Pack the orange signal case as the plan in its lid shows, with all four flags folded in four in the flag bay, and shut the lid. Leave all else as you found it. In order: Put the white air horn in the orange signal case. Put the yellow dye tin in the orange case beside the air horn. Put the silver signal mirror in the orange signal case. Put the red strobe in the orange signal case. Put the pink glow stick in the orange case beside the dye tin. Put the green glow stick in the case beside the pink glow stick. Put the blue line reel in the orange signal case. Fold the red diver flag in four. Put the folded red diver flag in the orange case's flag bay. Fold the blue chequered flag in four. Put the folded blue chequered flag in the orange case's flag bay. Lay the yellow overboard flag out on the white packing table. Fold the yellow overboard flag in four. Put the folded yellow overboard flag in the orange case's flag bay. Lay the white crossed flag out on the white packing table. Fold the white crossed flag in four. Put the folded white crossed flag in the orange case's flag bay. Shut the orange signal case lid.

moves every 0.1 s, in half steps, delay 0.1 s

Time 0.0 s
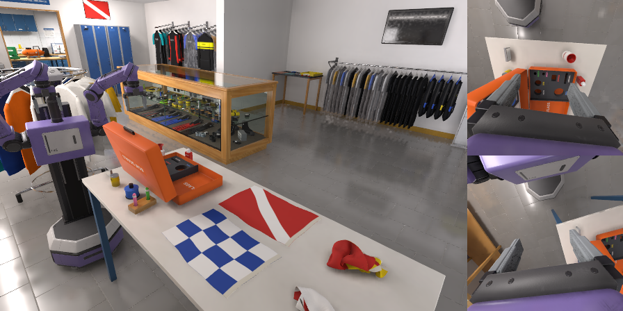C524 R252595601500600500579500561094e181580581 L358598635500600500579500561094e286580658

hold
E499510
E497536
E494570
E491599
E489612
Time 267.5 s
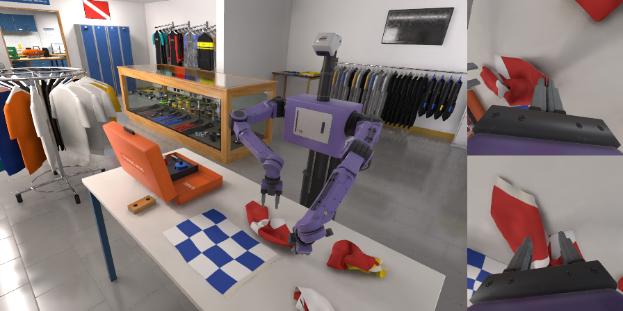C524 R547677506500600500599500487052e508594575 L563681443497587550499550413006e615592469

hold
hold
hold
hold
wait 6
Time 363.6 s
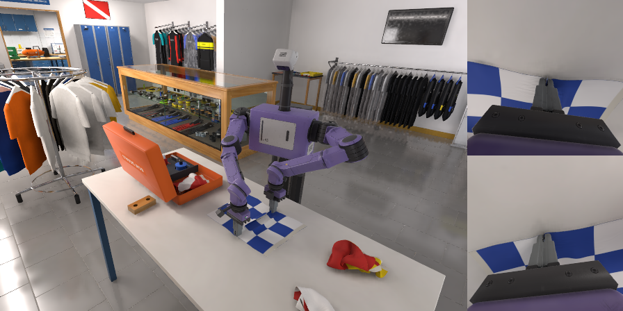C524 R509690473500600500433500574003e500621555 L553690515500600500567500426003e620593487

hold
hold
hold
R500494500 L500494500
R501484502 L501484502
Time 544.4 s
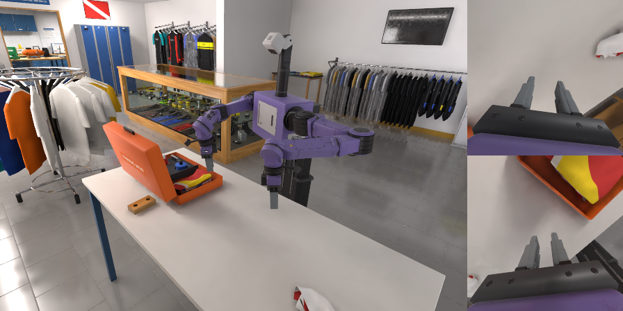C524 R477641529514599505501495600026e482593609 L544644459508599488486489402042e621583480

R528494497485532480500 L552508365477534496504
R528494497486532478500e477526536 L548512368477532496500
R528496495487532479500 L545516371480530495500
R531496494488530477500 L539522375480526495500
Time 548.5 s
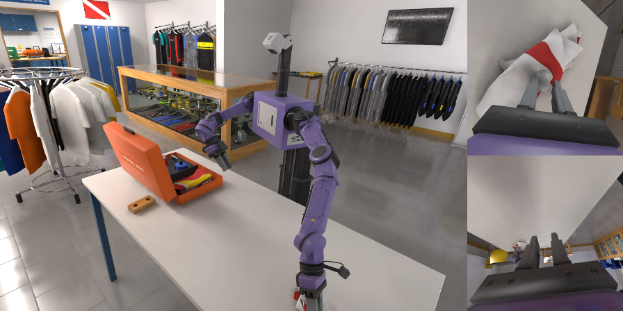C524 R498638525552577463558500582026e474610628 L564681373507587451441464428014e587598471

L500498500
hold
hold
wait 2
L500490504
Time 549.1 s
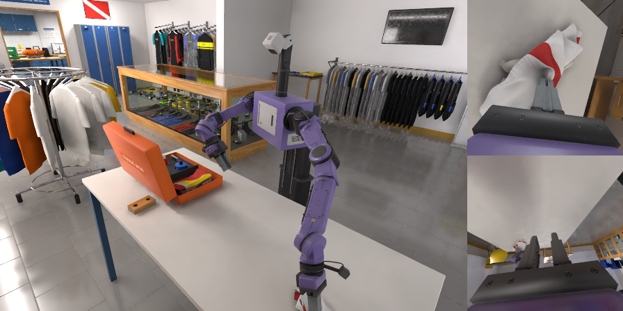C524 R498638525552577463558500582026e474610628 L564681373507587451441464428002e587598471

L499478508
L498456514499500502500
L497434521
L495412526
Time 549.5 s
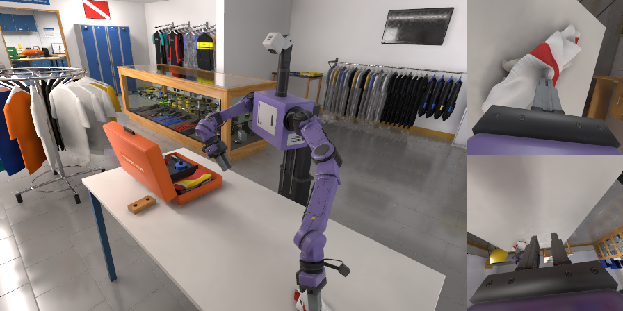C524 R498638525553577463558500582026e474610628 L564679374507587451441464428002e590596471

L495396531498500504500
L493386534
L494382537500502504500
L494382543
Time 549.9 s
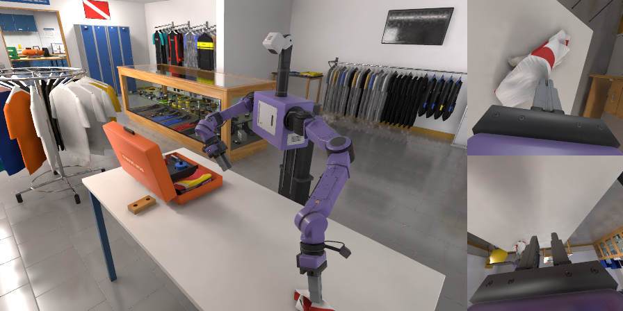C524 R498638525553577463558500582026e474610628 L563664378506586450441463428002e602589472

Re500500500 L491384549503502503500e564480524
L491388559504502502500
L489390568504504500500
L488390576506504501500
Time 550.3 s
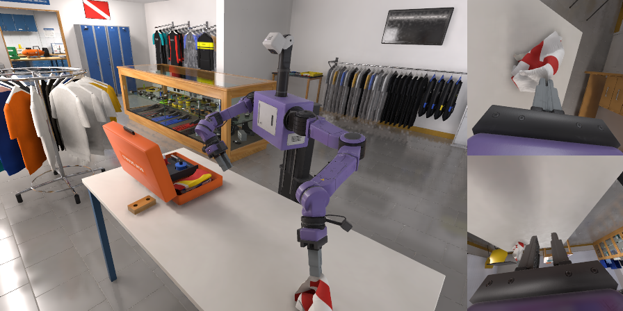C524 R498638525553577463558500582026e474610628 L562647385504587451441462429002e613586476

L488392580506504501500
L487394582508504501500
L487396582509504500500
L487396582509506500500
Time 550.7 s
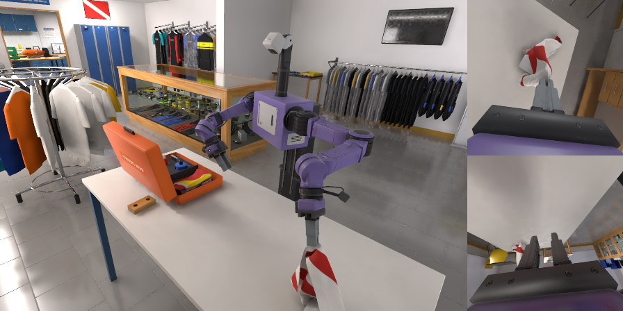C524 R498638525553577463558500582026e474610628 L560630397502588453440463429002e621585480

L487396582
L487394584507506499500
L487396584509504500500
L487404588511504500500
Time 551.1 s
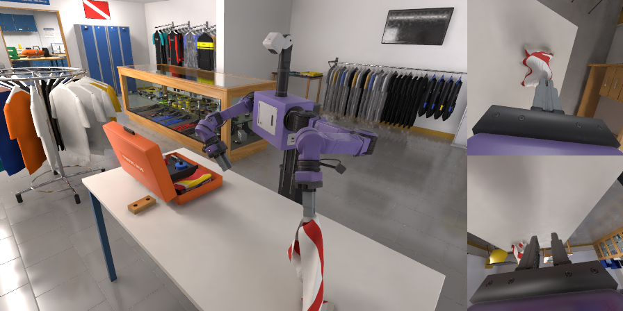C524 R498638525553577463558500582026e474610628 L559614409501590456438466429002e624584482

L483414591511504500500
L481428597513506499500
L478440602516506498500
L475452609520506500500
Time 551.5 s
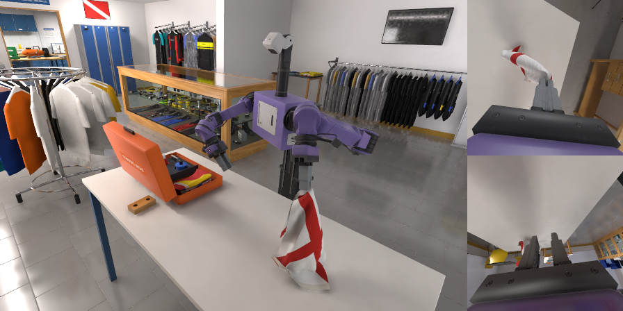C524 R498638525553577463558500582026e474610628 L557600423500592460437469429002e624583482

L473458613521506498500
L471464614522508499500e492470499
L471466614522508499500e490466498
L471468614522508499500e492466499
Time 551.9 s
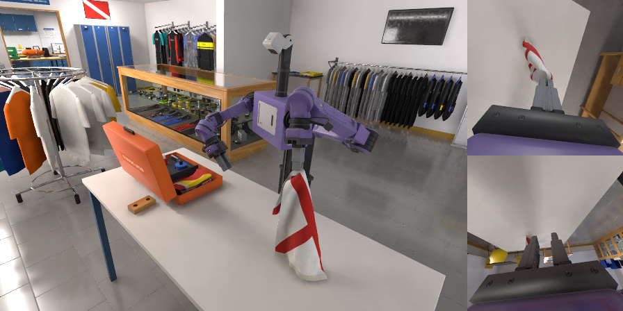C524 R498638525552577463558500582026e474610628 L554592440499595468435475428002e624581481

L470472616522506499500e486468496
L469482613522506501500e485480493
L467494608520506500500e479492488
L463508602517506501500e476504485
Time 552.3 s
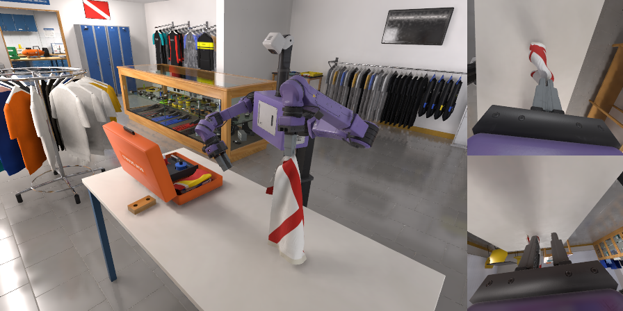C524 R498638525552577463558500582026e474610628 L550588457498598478432483428002e622576481

L461520597517506501500e474508484
L460530594515504500500e472512483
L461534592515504500500e469514482
L464534585513504501500e467518481
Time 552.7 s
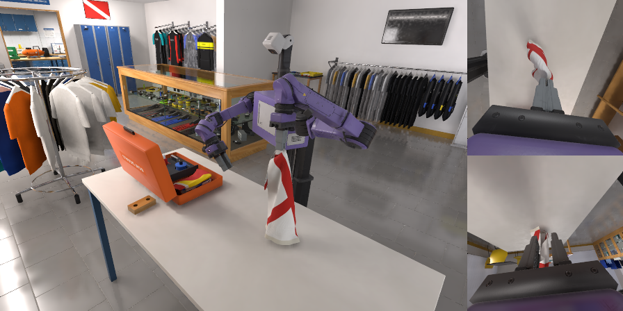C524 R498638525552577463558500582026e474610628 L544590472498599486431488429002e619576479

L468530576513504501500e469520482
L474522558
R500500500 L481516542506502501500
L489508524
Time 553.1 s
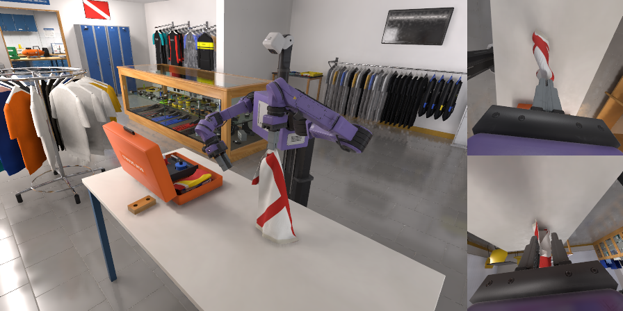C524 R498638525552577463558500582026e474610628 L539595484497600492429492430002e614579477

hold
hold
L501500503
hold
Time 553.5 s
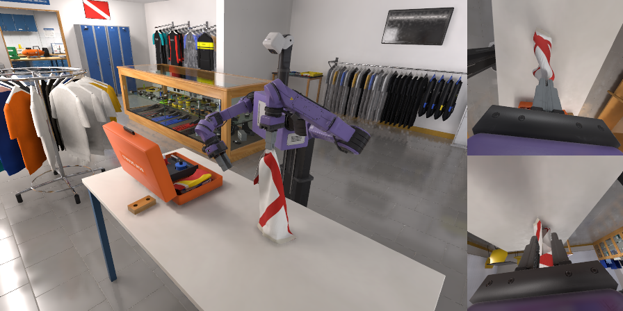C524 R498638525552577463558500582026e474610628 L538596487497600493429493430002e612580476

hold
hold
hold
L500500500
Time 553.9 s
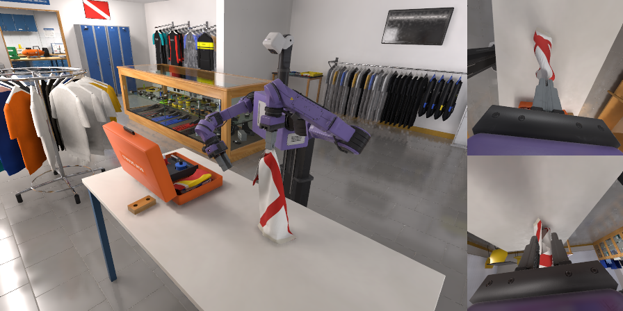C524 R498638525552577463558500582026e474610628 L538596487497600493429493430002e612580476

hold
hold
hold
hold
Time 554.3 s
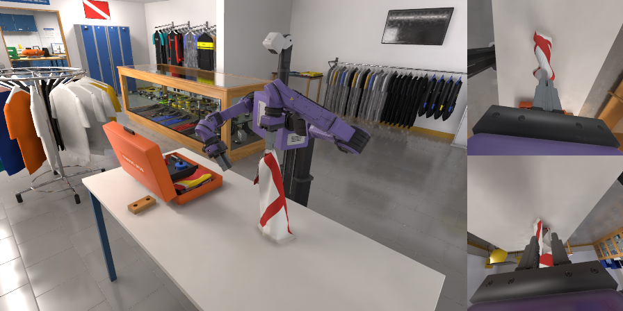C524 R498638525552577463558500582026e474610628 L538596487497600493429493430002e612580476

hold
hold
hold
hold
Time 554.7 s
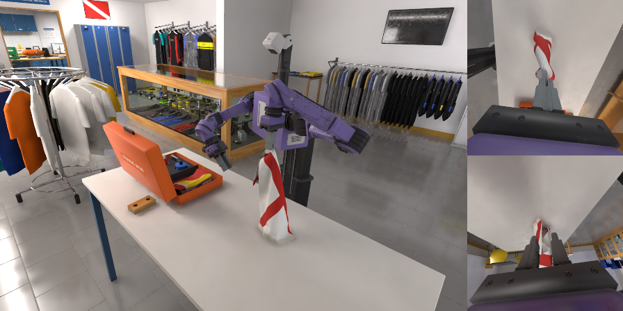C524 R498638525552577463558500582026e474610628 L538596487497600493429493430002e612580476

hold
hold
hold
hold
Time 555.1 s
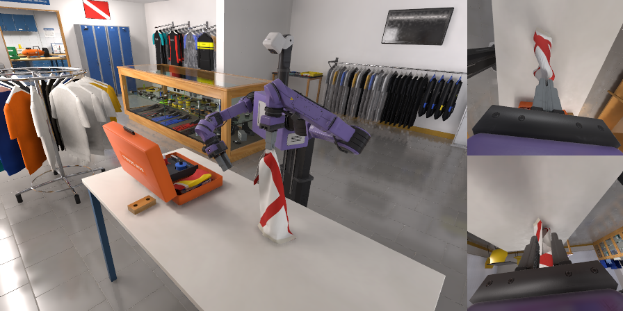C524 R498638525552577463558500582026e474610628 L538596487497600493429493430002e612580476

hold
hold
hold
hold
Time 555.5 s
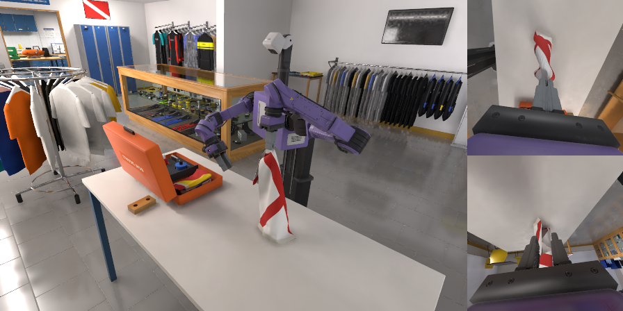C524 R498638525552577463558500582026e474610628 L538596487497600493429493430002e612580476

hold
hold
hold
hold
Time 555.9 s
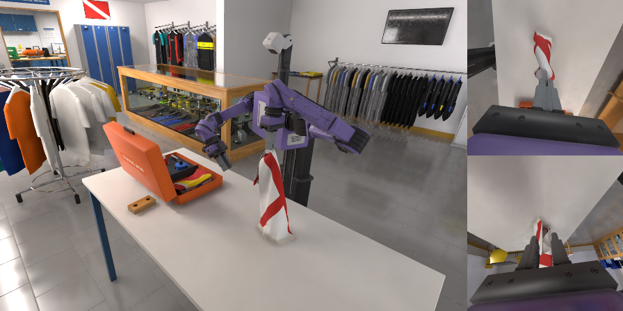C524 R498638525552577463558500582026e474610628 L538596487497600493429493430002e612580476

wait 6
R498500504 L497500501 B500500501
B500500503
R497500503500502500500 L495500502 B500500505
R497500503 L495500502500502500500 B500500507
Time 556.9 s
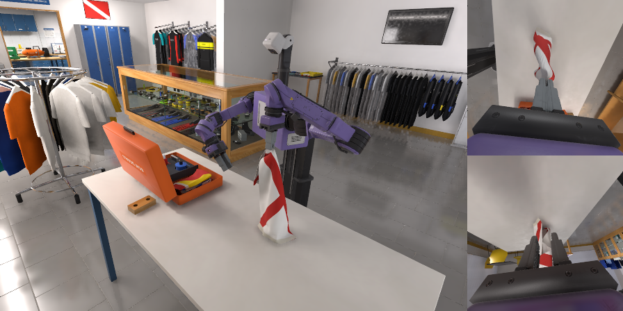C524 R498638525553577463557500582026e474610628 L538596487497600493429493430002e612580476

R494500504 L492500503 B500500508
R492500507500502500500 L489500504501504498500 B500500510
R491500509500504500500 L487500505 B500500511
R488500512 L482500505500504500500 B500500512
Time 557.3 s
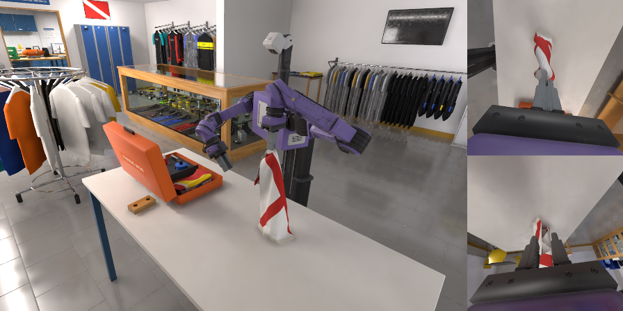C524 R499638524553577463557500583026e473610627 L540596487497600493430493429002e614580476

R487500514500506500500 L479500507502504501500 B500500513
R483500516500506500500e493506519 L476498508502506501500 B500500515
R482500518500506500500e493508523 L473498509500508500500 B500500517
R481500519500506500500e492508523 L470498509500508500500 B500500518
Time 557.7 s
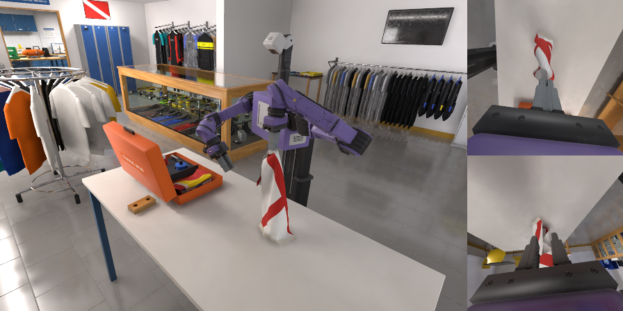C524 R500638523553577464556500583026e471610625 L541596486497600494431494428002e615582476

R477500522500508500500e490506527 L467500512500508500500e461502488 B500500519
R473498524500508500500 L464500512500508500500 B500500520
R472498525500510500500 L461500512500508500500 B500500521
R470498527500510500500 L458498512500510500500 B500500522
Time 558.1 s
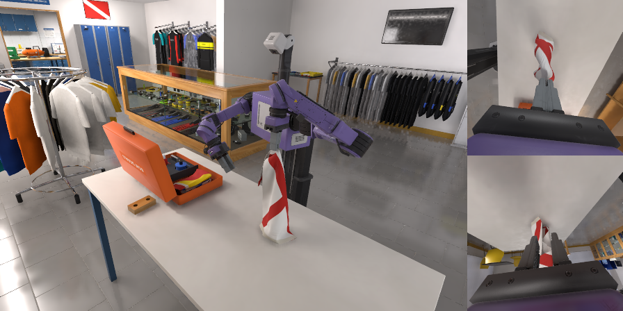C524 R501638522554577465555500584026e469611624 L542596486497600494432494427002e615583475

R469500528500510500500 L457498513499510502500 B500500523
R467500529500510500500 L454498513499512502500 B500500524
R466500530500512500500e485504541 L452500514500512500500 B500500524
R465500534500512500500e485506543 L450500517500512500500 B500500525
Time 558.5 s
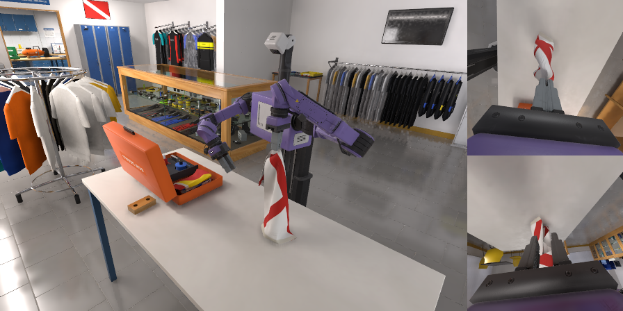C524 R501638521554577465554501584026e466611623 L544596485497600493433493426002e617583476

R463500535501512498500e485506546 L447500516500512500500 B500500525
R464500536501512498500e486504547 L447500515500512500500 B500500526
R462500534500512500500e485502546 L445500516500514500500 B500500526
R461500536500514500500e484502549 L445500515500514500500 B500500527
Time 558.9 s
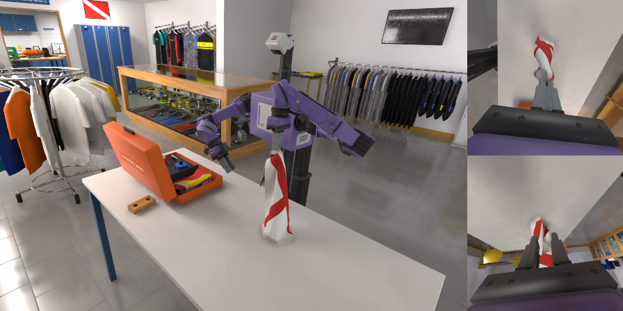C524 R502638521554576465553500585026e462612622 L544596485497600494433494426002e617583476

R461500535500514500500e484500551 L443500516500514500500 B500500527
R460500537500514500500e484500552 L443498517499514502500 B500500527
R460500536500514500500e485498551 L442498518500514500500 B500500527
R458500537500514500500e485498552 L441500517500514500500 B500500527
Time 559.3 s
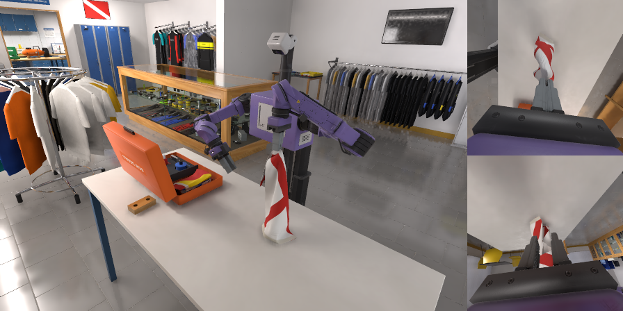C524 R502638520554576465553500585026e458612621 L545596485498600494433494426002e618583477

R458500538500514500500e486498553 L442500517500514500500 B500500526
R458500537500514500500e486498554 L441500517500514500500 B500500526
R458500538500512500500e486498552 L442500517499514501500 B500500525
R461500537500512500500 L441498516500514500500 B500500525
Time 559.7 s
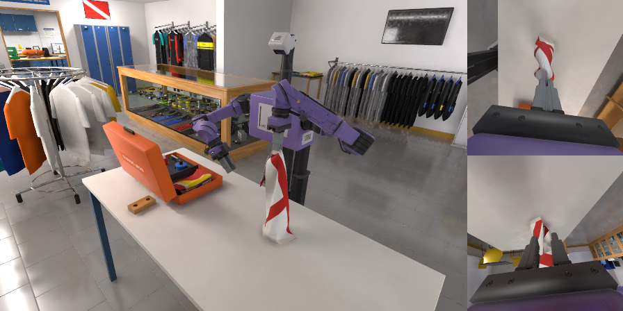C524 R502638520554576465554500584026e455612620 L545596485498600494433494426002e618583479

R460500536500512500500 L442498517501514501500 B500500524
R462500536502514499500 L445498516501512502500 B500500524
R463500534502514499500 L448500515498512501500 B500500523
R462500533502512499500 L449500516498512501500 B500500522
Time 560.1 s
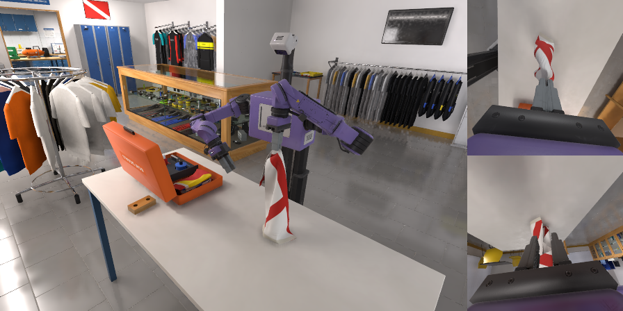C524 R502638521554576465554501584026e452611620 L544596485498600494432494427002e618582481

R465500533500512500500e492494547 L448500515500512500500 B500500521
R464500532501510502500e492496549 L450500513500512500500 B500500520
R468500531500510500500 L452500513500512500500 B500500519
R468500528500510500500 L455500513500512500500 B500500518
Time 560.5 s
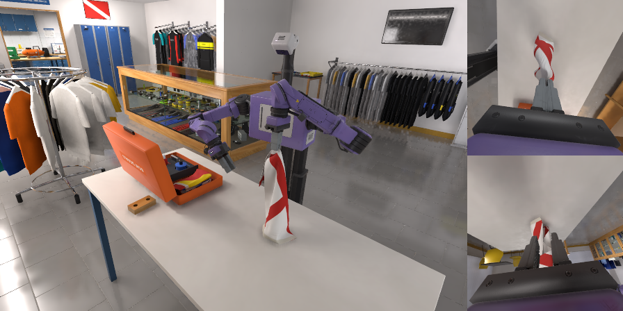C524 R501638521554576465554500584026e449610620 L543596486497600494432494427002e617582483

R471500528500510500500 L458500513500510500500 B500500516
R471500525500510500500 L460500513500510500500 B500500515
R473500525500510500500 L461500514500508500500 B500500513
R475500524500508500500 L464500511500508500500 B500500512
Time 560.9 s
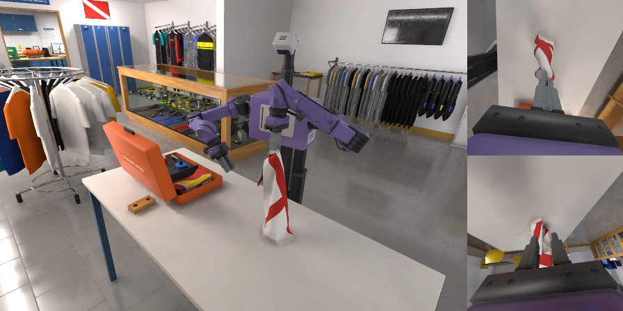C524 R500638522554576465555500584026e447609621 L542596486498600494431494428002e616582485

R478498521500508500500 L468500509500508500500 B500500511
R478498518 L472498508 B500500510
R482500516500506500500 L476498507500506500500 B500500508
R485500514 L477498509500506500500 B500500506
